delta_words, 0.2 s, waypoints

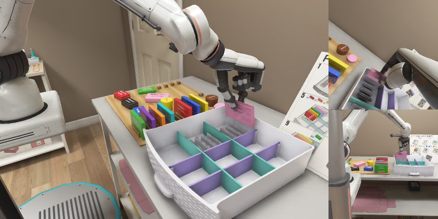R 210 278 583, 22 97 5, 86 -22 46, 0, tips 21 52 177, 23 82 178, 9 63 90, -14 60 80, -31 59 73. Base. Camera 406, -2 45 89, 100 5 0

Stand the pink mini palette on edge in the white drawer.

R down 26 away 2 tipaway 0t501513496i502489496m500500500r500500500l501500501 B501501500
